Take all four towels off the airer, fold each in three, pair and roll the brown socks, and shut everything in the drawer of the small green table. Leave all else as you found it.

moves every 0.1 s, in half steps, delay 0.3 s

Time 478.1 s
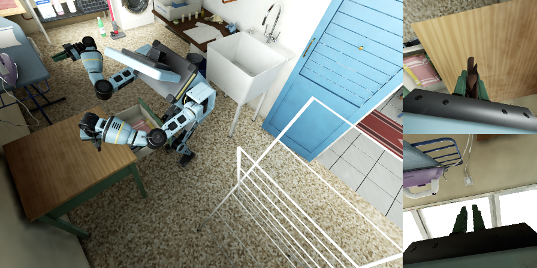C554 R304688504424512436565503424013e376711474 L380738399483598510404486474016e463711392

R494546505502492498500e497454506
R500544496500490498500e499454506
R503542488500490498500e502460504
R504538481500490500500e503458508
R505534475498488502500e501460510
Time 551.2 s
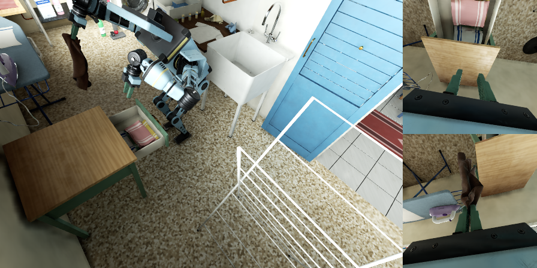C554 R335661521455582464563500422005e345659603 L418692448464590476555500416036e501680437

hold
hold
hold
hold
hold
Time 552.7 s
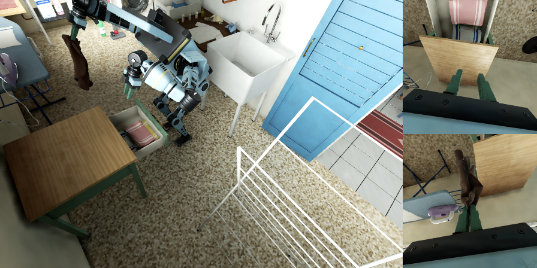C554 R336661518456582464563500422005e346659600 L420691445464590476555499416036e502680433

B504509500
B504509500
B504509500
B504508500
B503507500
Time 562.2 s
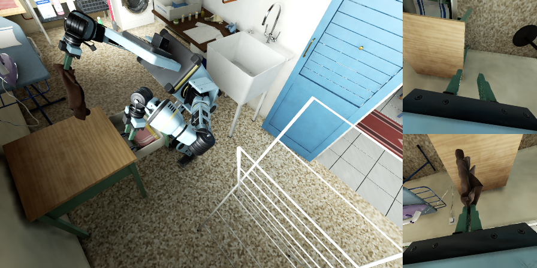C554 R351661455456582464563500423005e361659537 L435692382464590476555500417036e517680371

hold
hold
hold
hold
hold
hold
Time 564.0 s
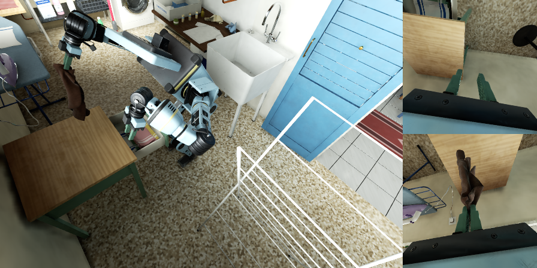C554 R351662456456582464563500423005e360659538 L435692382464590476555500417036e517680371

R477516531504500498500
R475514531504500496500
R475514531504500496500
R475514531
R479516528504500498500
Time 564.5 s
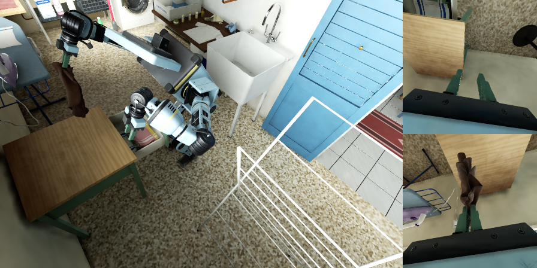C554 R344666464458585466563500422005e358664545 L435692382464590476555500417036e517680371

R491518511
R501522494502502498500e498506502
R508526485502502498500e500502496
R510526485502500498500
R508526485
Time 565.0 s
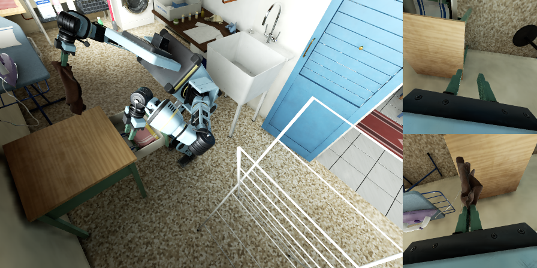C554 R338670471461587469563500422005e356667551 L435692382464590476555500416036e517680371

R508526485502500498500
R508526485
R510524483502500498500
R510524479
R512522477500502498500
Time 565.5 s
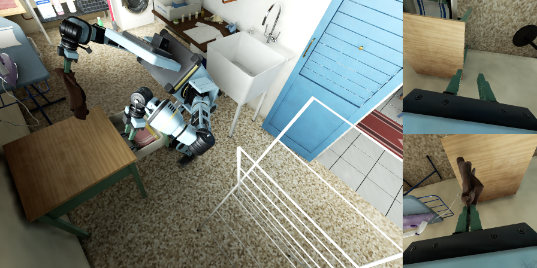C554 R341677467463588470563500422005e356669549 L435692382464590476555500417036e517680371

R511522475
R511522475498502498500
R511522475500504498500
R511520475500504498500
R511520475
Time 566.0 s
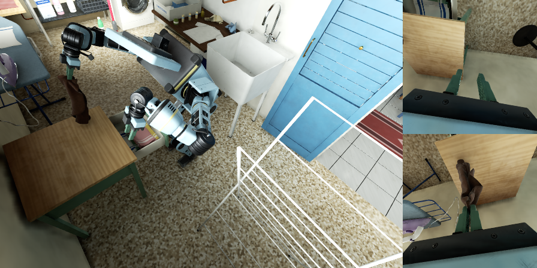C554 R344683461464589471562500422005e355671544 L435692382464590476555500417036e517680371

R511522475500502498500
R511522475500504498500
R513522472
R513522474
R511522475500502498500e504500481
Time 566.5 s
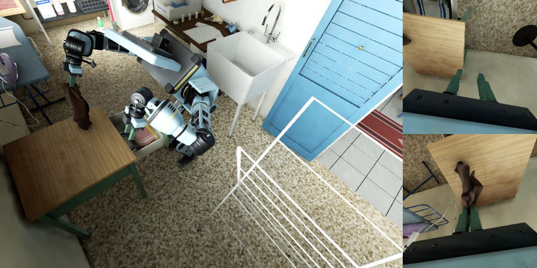C554 R347689454465589471560498420005e355674539 L435692382464590476555500417036e517680371

R511520475500504498500
R511520475498504498500
R511522475
R510522477500502498500
R508512485
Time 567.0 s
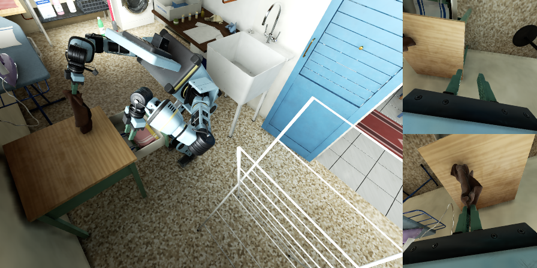C554 R350695447465590472558497419005e356675533 L435692382465590476555500417036e517680371

hold
hold
hold
hold
hold
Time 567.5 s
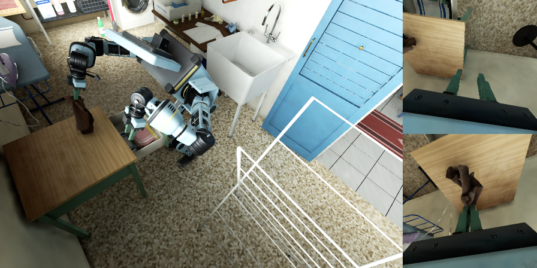C554 R352699442466590472557496418005e357676529 L435692382464590476555500417036e517680371

hold
hold
hold
hold
hold
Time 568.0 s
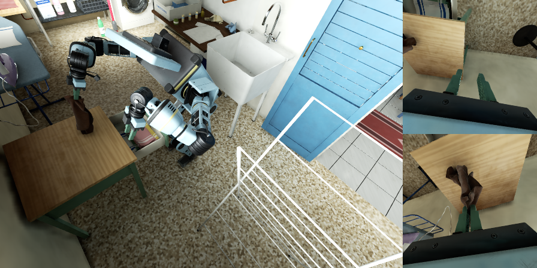C554 R352699442466590472557496418005e357676529 L435692382464590476555500417036e517680371

hold
hold
hold
R501506490498514496500
R504510479493526491500
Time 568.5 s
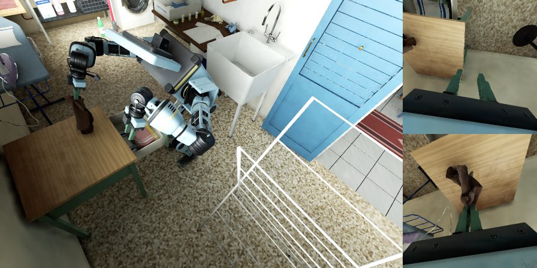C554 R352699443466590472557496418005e357676529 L435692382464590476555500417036e517680371

R505512473493530489500
R505512473493532489500
R505512475491532491500
R505512475491530491500
R505510475491530489500
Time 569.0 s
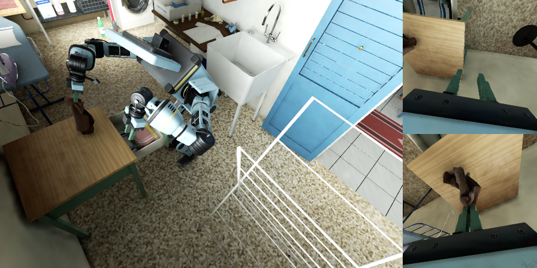C554 R353701438467591474541489409005e358677525 L435692382465590476555500417036e517680371

R505510475493532489500
R505512475493532489500
R505512475491530489500e510502477
R505512475491530491500e510500481
R505510475493530491500
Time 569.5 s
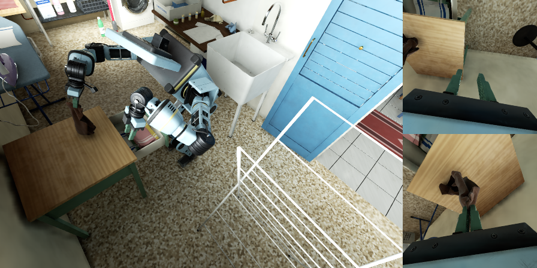C554 R354704431470592477511480403005e361679517 L435692382465590476555500417036e517680371

R505512473493530489500
R505512475491530489500
R508514479493530491500
R510516481495528492500
R512520483495526492500
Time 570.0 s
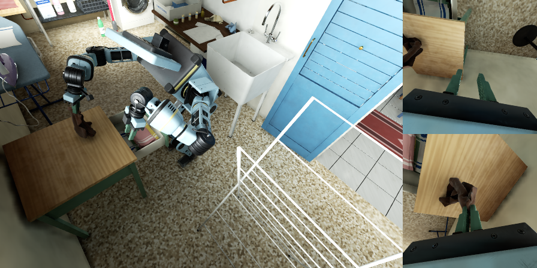C554 R356707424473594478481473406005e364680510 L435692382465590476555500417036e517680371

R512520483495524492500
R512520483495524494500
R512520483495526494500
R512520483495526492500
R512518483495526492500
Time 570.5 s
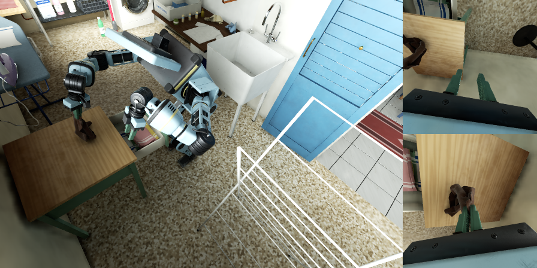C554 R358712419475595480457471415005e367683504 L435692382465590476555500417036e517680371

R512518483495526492500
R512520483495524492500e512502483
R512520483495524492500
R512520483495526492500
R512520483495526492500
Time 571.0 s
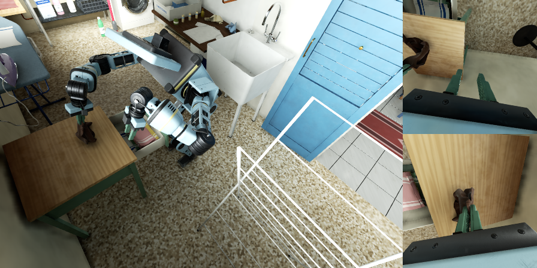C554 R362717415477596482436472429005e371686499 L435692382465590476555500417036e517680371

R512518483495524494500
R509510489498514496500
hold
hold
hold
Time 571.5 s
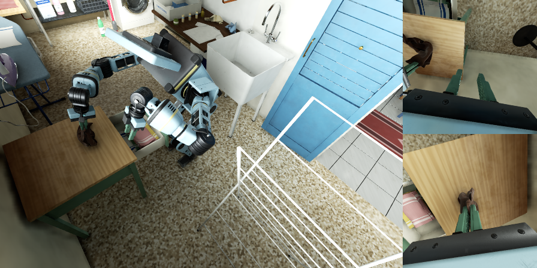C554 R365722410480596483420474446005e375688494 L435692382465590476555500417036e517680371

hold
R500500500500502500500
hold
hold
hold
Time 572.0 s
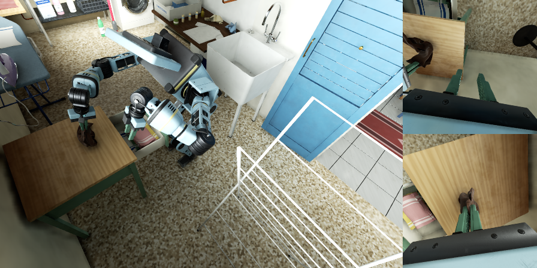C554 R365723410480597484420474446005e375688494 L435692382464590476555500417036e517680371

R509510493498500496500
R521520486493502493500
R526524481493502491500
R524522481493502491500
R524524481493502491500
R524524483493502491500
